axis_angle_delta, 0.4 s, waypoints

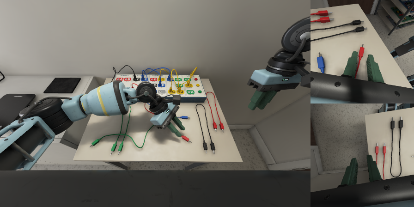R 415 -350 957, -29 -3 -96, -9 100 0, 22. L 369 -99 845, -44 -64 -64, -82 57 -1, 22. Base. Head 0 54. Camera 200 0 1264, 59 0 -81, 0 -100 0

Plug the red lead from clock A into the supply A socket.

left position: -1.5 -2.2 -3.1; rotation: 0.32 0.00 -0.95 1.6
base: 0.0 0.0 0.0
